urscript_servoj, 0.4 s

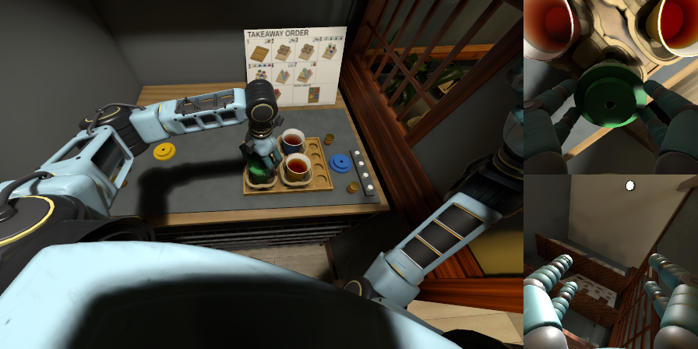R joints 7 -9 17 131 140 -52 -45, 369 -228 1410, 10 33 94, 4 -94 33, 85, tips 18 -50 131, 19 50 131, -19 50 131, -19 -50 131. L joints 63 38 -71 110 71 -98 133, 426 118 989, 0 0 -100, -41 -91 0, 72, tips 19 43 131, 19 -45 131, -19 -45 131, -19 44 131. Torso joints 787. Base. Head 17 60. Camera 117 20 1470, 48 15 -87, 29 -96 0
servoj([0.1281, -0.1508, 0.2963, 2.2895, 2.4411, -0.9064, -0.7895]) # right
rq_move(62) # right
set_thumb([0.018, -0.050, 0.131]) # right
set_index([0.019, 0.050, 0.131]) # right
set_middle([-0.019, 0.050, 0.131]) # right
set_ring([-0.019, -0.050, 0.131]) # right
servoj([1.0964, 0.6697, -1.2456, 1.9197, 1.2309, -1.7110, 2.3146]) # left
rq_move(91) # left
set_thumb([0.019, 0.043, 0.131]) # left
set_index([0.019, -0.045, 0.131]) # left
set_middle([-0.019, -0.045, 0.131]) # left
set_ring([-0.019, 0.044, 0.131]) # left
set_torso([0.787])
set_base([0.000, 0.000, 0.0000])
set_head([0.2991, 1.0478])

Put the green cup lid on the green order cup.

servoj([0.1285, -0.1508, 0.2963, 2.2886, 2.4412, -0.9069, -0.7897]) # right
rq_move(61) # right
set_index([0.019, 0.051, 0.131]) # right
servoj([1.0657, 0.6621, -1.2684, 1.8920, 1.1892, -1.6703, 2.2994]) # left
rq_move(125) # left
set_thumb([0.019, 0.032, 0.130]) # left
set_index([0.020, -0.026, 0.130]) # left
set_middle([-0.018, -0.026, 0.130]) # left
set_ring([-0.018, 0.027, 0.130]) # left
set_base([0.000, 0.000, 0.0001])
